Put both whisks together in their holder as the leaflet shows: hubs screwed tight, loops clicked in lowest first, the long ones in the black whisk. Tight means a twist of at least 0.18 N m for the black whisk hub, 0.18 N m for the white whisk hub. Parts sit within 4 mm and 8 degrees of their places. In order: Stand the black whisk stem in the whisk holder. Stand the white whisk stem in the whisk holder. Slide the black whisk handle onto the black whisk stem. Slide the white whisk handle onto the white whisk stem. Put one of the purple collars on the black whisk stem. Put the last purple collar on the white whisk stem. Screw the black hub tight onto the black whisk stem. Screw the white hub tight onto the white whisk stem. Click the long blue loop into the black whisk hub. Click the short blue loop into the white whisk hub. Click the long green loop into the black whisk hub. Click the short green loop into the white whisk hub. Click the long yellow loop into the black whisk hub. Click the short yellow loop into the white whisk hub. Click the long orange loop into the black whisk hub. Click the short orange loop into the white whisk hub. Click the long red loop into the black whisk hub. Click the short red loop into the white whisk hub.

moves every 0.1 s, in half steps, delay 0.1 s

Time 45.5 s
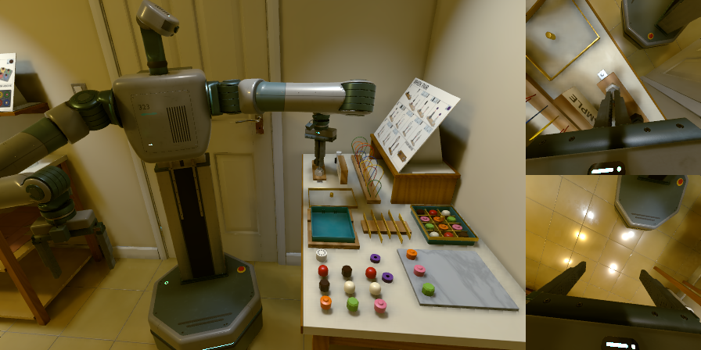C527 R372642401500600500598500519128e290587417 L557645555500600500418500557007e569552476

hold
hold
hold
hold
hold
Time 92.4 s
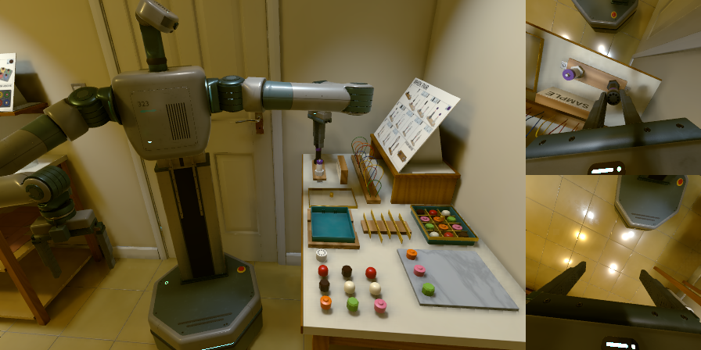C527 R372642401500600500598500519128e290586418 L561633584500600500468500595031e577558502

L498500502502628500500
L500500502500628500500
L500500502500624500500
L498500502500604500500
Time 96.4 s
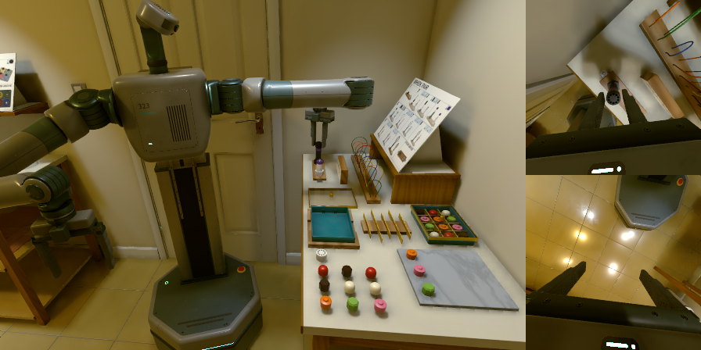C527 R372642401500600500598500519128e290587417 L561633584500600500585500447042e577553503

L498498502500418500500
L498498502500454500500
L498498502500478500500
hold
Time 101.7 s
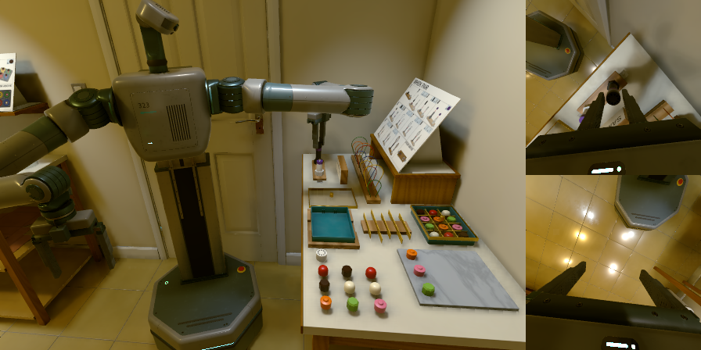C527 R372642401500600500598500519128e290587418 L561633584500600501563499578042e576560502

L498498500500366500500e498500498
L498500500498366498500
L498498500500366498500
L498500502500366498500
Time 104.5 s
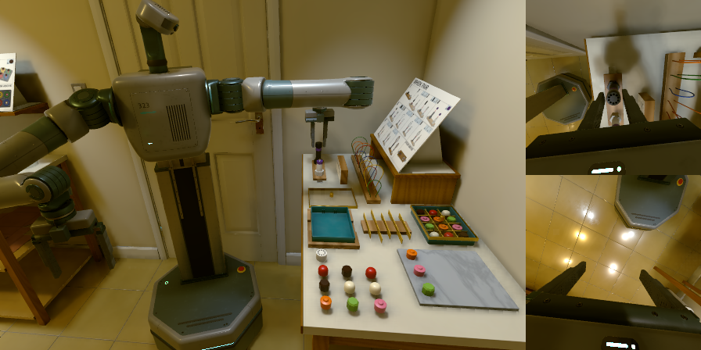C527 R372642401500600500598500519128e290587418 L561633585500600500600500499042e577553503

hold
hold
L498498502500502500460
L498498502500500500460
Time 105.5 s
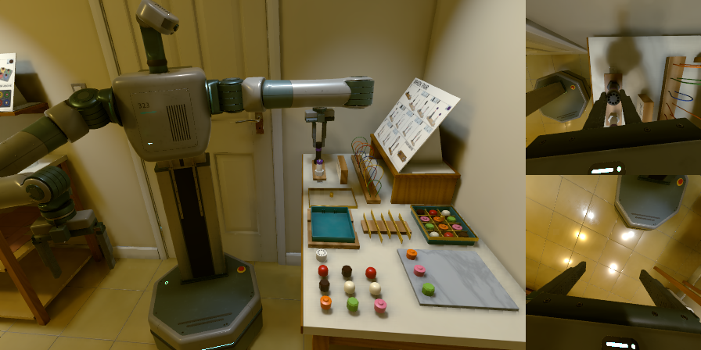C527 R372642401500600500598500519128e290587418 L561633585500600501600500502030e577553503

L498500502500600500500
L498500502500618500500e498510496
L498500502500630500500
L498500500500634500500
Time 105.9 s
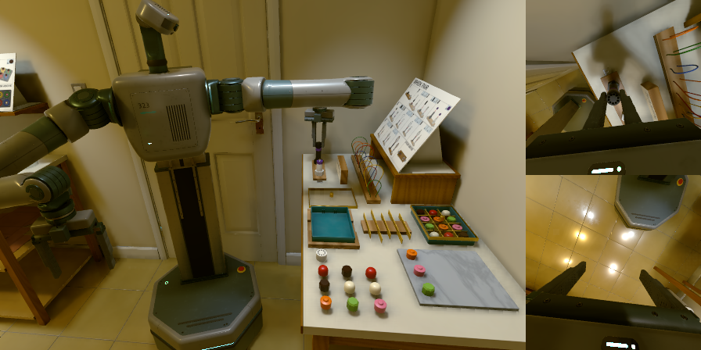C527 R372642401500600500598500519128e290587418 L561633584501600500589500454030e577553503

L498500500500634500500
L498500502500634500500
L498500502500634500500e500506496
Re500494498 L498500502500634500500
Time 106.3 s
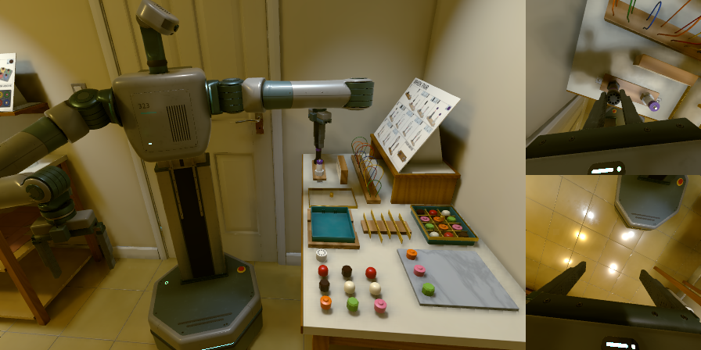C527 R372642401500600500598500519128e290587417 L561633584501600500528500404030e577554503

L498500502502634500500e499510492
L498500502502634500500
L498500502502634500500
L498500502502634500500
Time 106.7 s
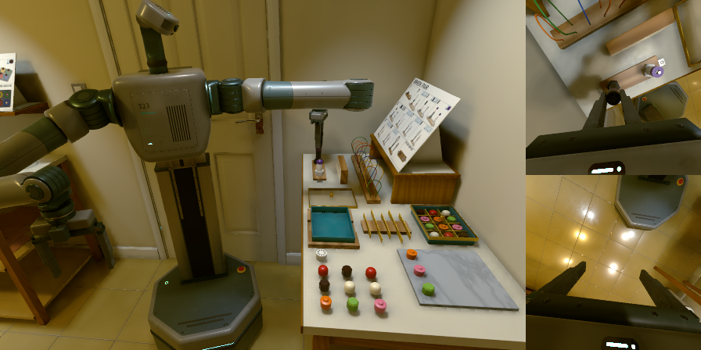C527 R372642401500600500598500519128e290587417 L561633584501600500450500414030e577555503

L498500502502634500500e498508494
L498500504502634500500
L498500504502634500500
L498500504502634500500
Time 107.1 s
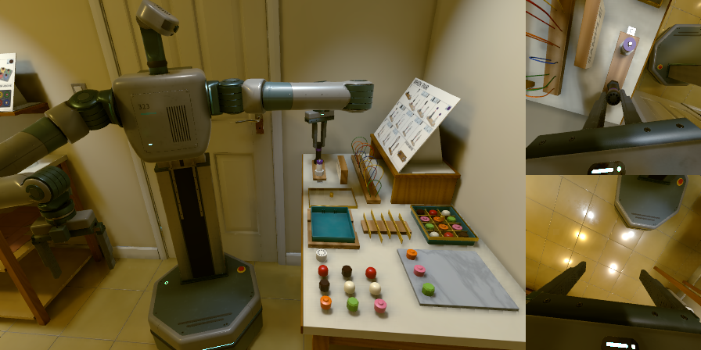C527 R372642401500600500598500519128e290587417 L561633584500600500403500477030e577556502

L498500504502634500500e499508492
L498500504502634500500
L498500504502634500500
L498500504502634500500
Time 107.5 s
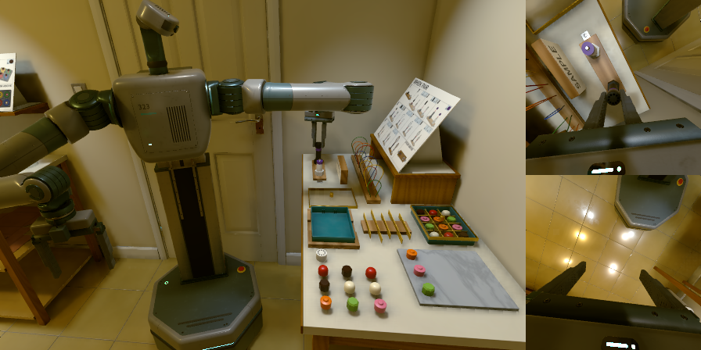C527 R372642401500600500598500519128e290587417 L561633584500600500416500554030e577557502

L498500504502634500500e499510492
L498500504502634500500
L498500502502634500500
L500500502502634500500
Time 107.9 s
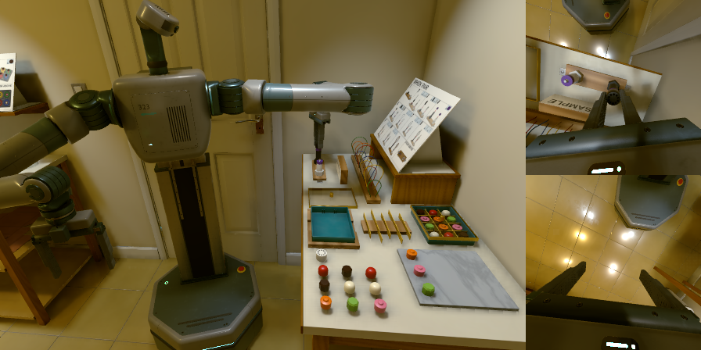C527 R372642401500600500598500519128e290587417 L561633584500600500481500598030e577558502

L500500502502634500500e496514494
L500500502500630500500
L498500502500610500500
L498500502500582500500
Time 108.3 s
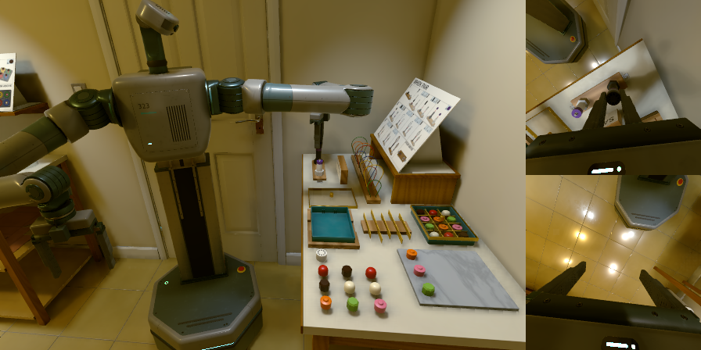C527 R372641401500600500598500519128e290586417 L561633584500600500557500582030e576560502

L498500502500548498500
L498500502500522500512
hold
hold
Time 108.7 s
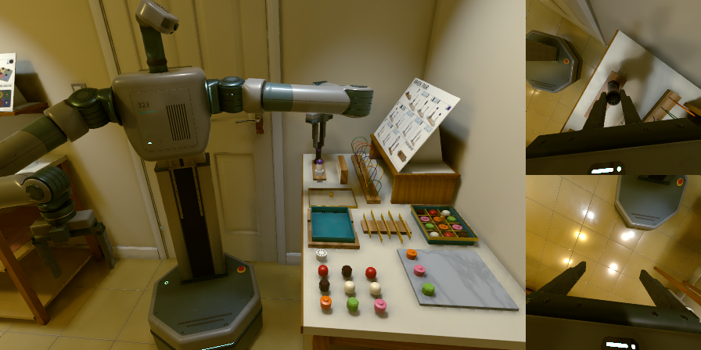C527 R372642401500600500598500519128e290586417 L561633584500600500584500555032e576560502

hold
L498496502500494498500
L498496502500468498500
L498496502500436500500
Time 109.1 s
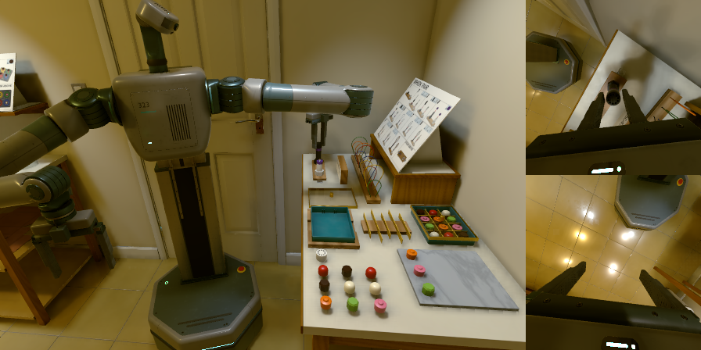C527 R372642401500600500598500519128e290586417 L561633584500600500583500555042e576560502

L498498502500404500500
L498498500500382500500
L498500500500370500500e500496494
L498498500500366500500
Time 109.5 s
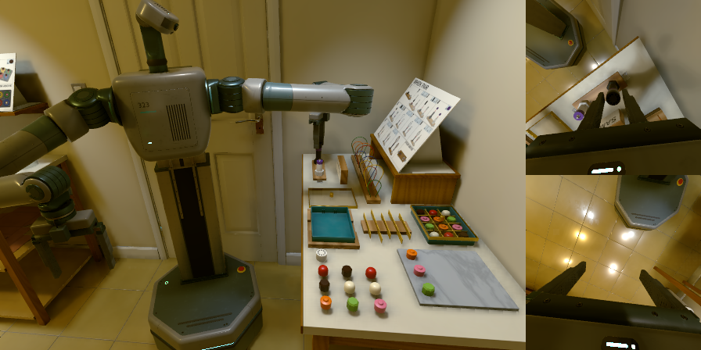C527 R372642401500600500598500519128e290586417 L561633584500600501548499588042e576559502

L498498502500366500500
L498496502500366498500
L498500502498366498500
L498500502498366498500
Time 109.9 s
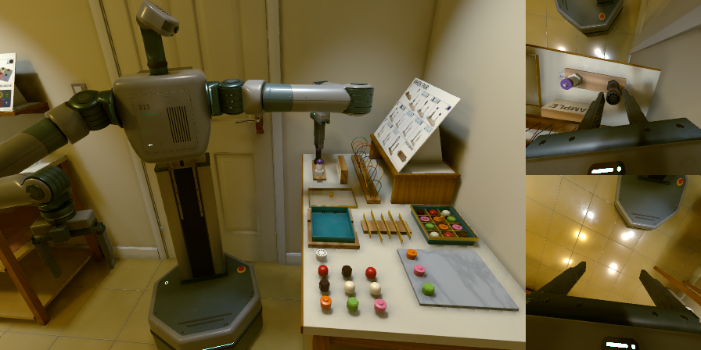C527 R372642401500600500598500519128e290587417 L561633584500600501469499595042e577558502

L498498502498366500500e500498496
L498498500500366500500
L498498500500366500500
L498500500500366500500
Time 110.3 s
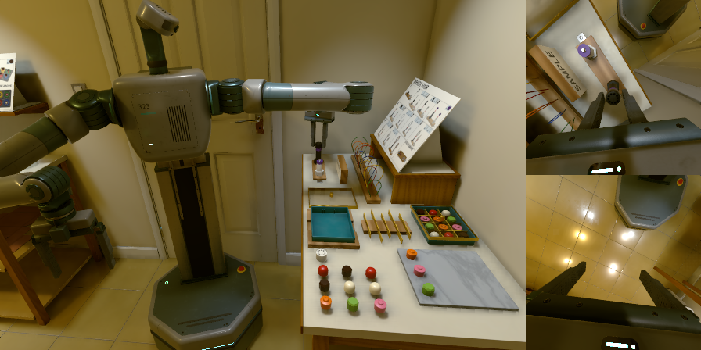C527 R372642401500600500598500519128e290587417 L561633584500600500410500544042e577557502

L498498502500368498500
L498498502500368498500e500496500
L500498502500366498500
L498498502498366500500
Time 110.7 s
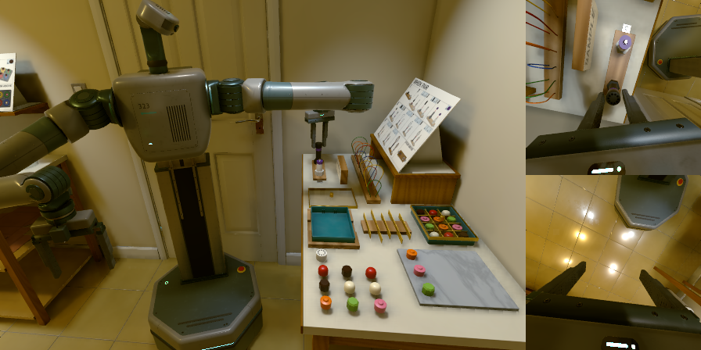C527 R372642401500600500598500519128e290587417 L561633584500600501406500466042e577556502

L500498502498366498500
L498498502500366498500
Re500500502 L498498504500366498500e500500496
L498498502500366500500
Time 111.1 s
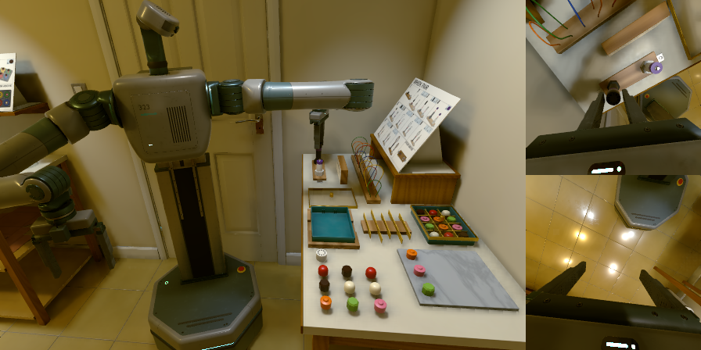C527 R372642401500600500598500519128e290587417 L561633584500600500460500408042e577555503

L498498502500366500500
L498500502500366500500
L498498502500366498500
L498498502500366498500
